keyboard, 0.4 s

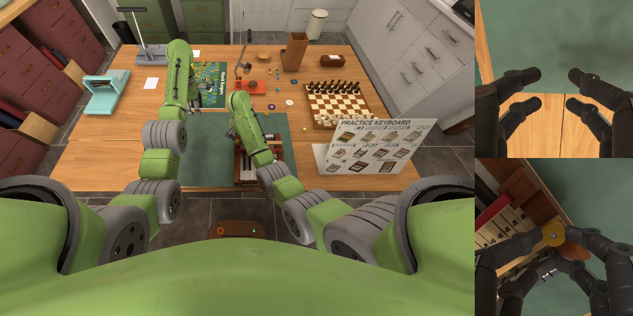R 9 687 460, 2 100 2, -81 0 58, 19, tips 17 -17 146, 18 17 146, -18 6 145, -18 -3 146. L -197 572 553, 0 100 0, 0 0 -100, 27, tips 18 22 147, 18 -21 147, -18 -21 147, -18 22 147. Base. Head 0 63. Camera 1571, 0 89 45, 100 0 0

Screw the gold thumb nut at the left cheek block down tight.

R> d2 s4 e14 x17 index -1 1 0
